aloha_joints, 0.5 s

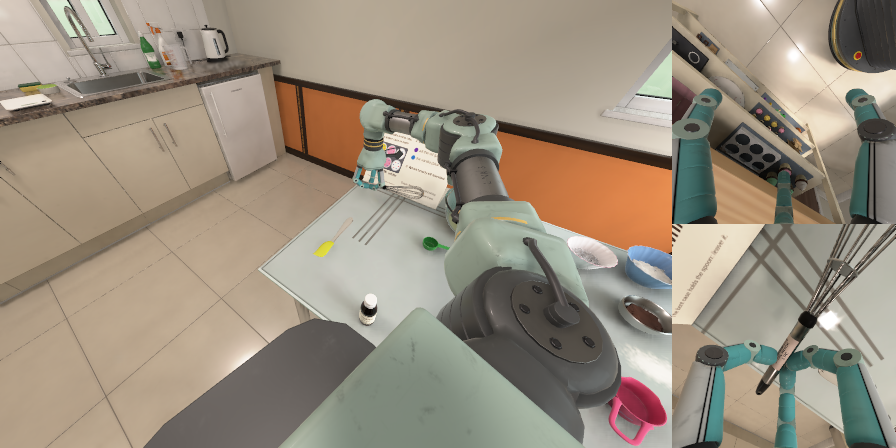R joints 96 60 -107 58 129 -100 -92, 515 -568 73, -3 -1 -100, -49 87 0, 8, tips 0 -16 132, 7 8 130, -6 8 130. L joints 93 132 -82 114 -131 125 -153, 67 622 140, 0 0 -100, -1 -100 0, 142, tips 0 82 147, 71 -41 147, -71 -41 147. Torso joints 269. Base. Head -40 45. Camera 85 -52 548, 54 -46 -70, -64 -77 0
[1.624, 2.312, -1.430, 1.987, -2.293, 2.174, -2.662, 1.00, 0.000, 0.082, 0.147, 0.071, -0.041, 0.147, -0.071, -0.041, 0.147, 1.679, 1.050, -1.875, 1.010, 2.250, -1.742, -1.603, 0.06, 0.000, -0.016, 0.132, 0.007, 0.008, 0.130, -0.006, 0.008, 0.130, 0.269, 0.000, 0.000, 0.000, -0.698, 0.781]

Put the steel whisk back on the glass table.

[1.624, 2.312, -1.431, 1.987, -2.293, 2.174, -2.663, 1.00, 0.000, 0.082, 0.147, 0.071, -0.041, 0.147, -0.071, -0.041, 0.147, 1.512, 0.989, -1.838, 0.927, 2.186, -1.593, -1.698, 0.00, 0.000, -0.009, 0.129, 0.003, 0.003, 0.127, -0.003, 0.003, 0.127, 0.269, 0.000, 0.000, 0.000, -0.697, 0.780]
